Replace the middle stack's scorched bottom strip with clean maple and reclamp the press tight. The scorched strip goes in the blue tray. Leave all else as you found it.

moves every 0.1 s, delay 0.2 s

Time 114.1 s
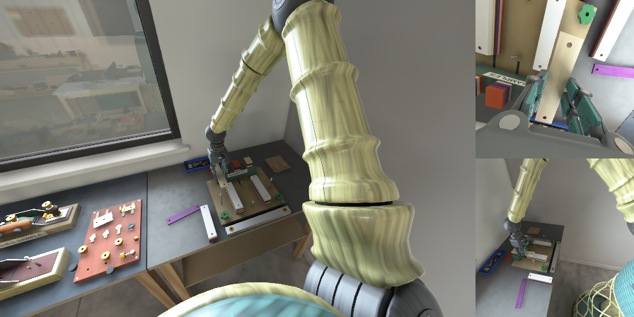C539 R483651407500600500408500461035e536495363

R550514488e524500499
R542523490500501499500e512506505
R532530492
R518530495
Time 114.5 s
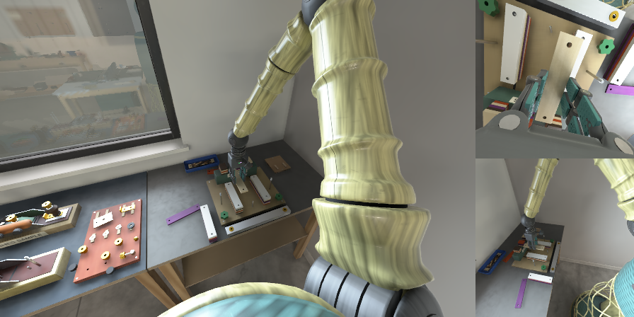C539 R505655402499600500407499462035e550493361

R506524499
R500514500
R499507499
R500502499500500500500
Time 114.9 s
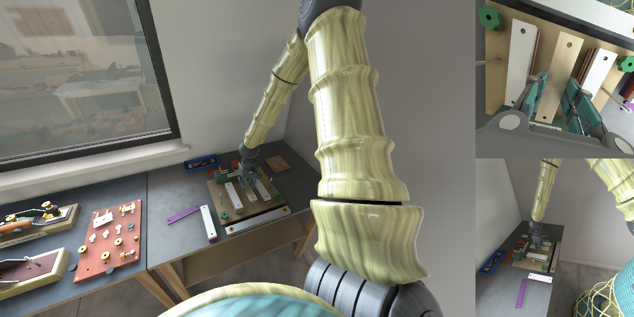C539 R515667399500600500407500463035e548499366

R500500499
hold
hold
hold
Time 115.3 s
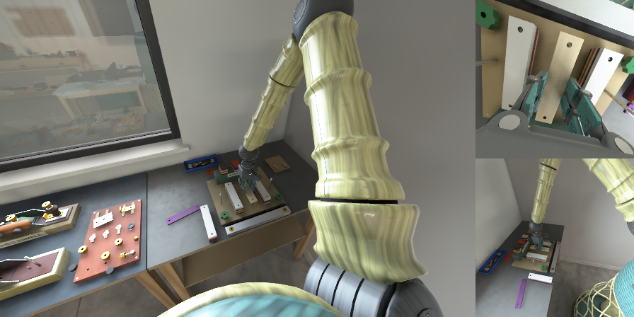C539 R515669400500600500407500463035e547500367

R500500499
R500502499
R500503499
R500503500
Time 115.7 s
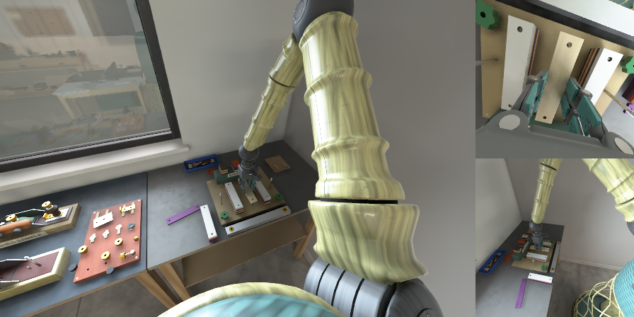C539 R515669400500600500407500463035e547500367

R500503500
R500503499
R500503499
R499503500
